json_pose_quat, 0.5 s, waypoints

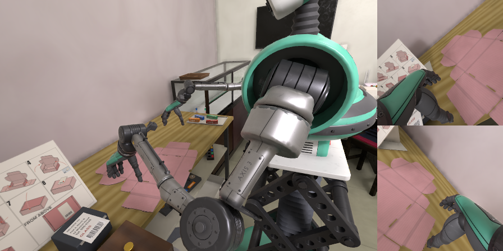R 589 -139 156, 1 0 -100, 95 30 0, 88, tips 15 -5 125, 21 98 125, 4 98 125, -12 100 122, -28 98 106. L 508 278 141, -3 -1 -100, -100 2 3, 89, tips 15 5 124, 21 -98 125, 4 -99 126, -12 -99 122, -28 -98 106. Base. Camera 12 623 563, 49 -77 -41, -86 -49 -10
{"right": {"position": [0.589, -0.139, 0.156], "rotation": [0.003, 0.592, 0.806, 0.001], "gripper": 0.088, "thumb": [0.015, -0.005, 0.125], "index": [0.021, 0.098, 0.125], "middle": [0.004, 0.098, 0.125], "ring": [-0.012, 0.100, 0.122], "little": [-0.028, 0.098, 0.106]}, "left": {"position": [0.508, 0.278, 0.141], "rotation": [0.014, 0.701, -0.713, -0.010], "gripper": 0.089, "thumb": [0.015, 0.005, 0.124], "index": [0.021, -0.098, 0.125], "middle": [0.004, -0.099, 0.126], "ring": [-0.012, -0.099, 0.122], "little": [-0.028, -0.098, 0.106]}, "base": [0.000, 0.000, 0.000]}

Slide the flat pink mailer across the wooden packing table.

{"right": {"position": [0.629, -0.133, 0.052], "rotation": [-0.026, 0.606, 0.794, -0.049], "thumb": [0.015, -0.005, 0.124], "ring": [-0.013, 0.100, 0.122], "little": [-0.028, 0.099, 0.106]}, "left": {"position": [0.539, 0.265, 0.033], "rotation": [0.039, 0.771, -0.634, -0.048], "ring": [-0.012, -0.100, 0.122], "little": [-0.028, -0.099, 0.106]}}
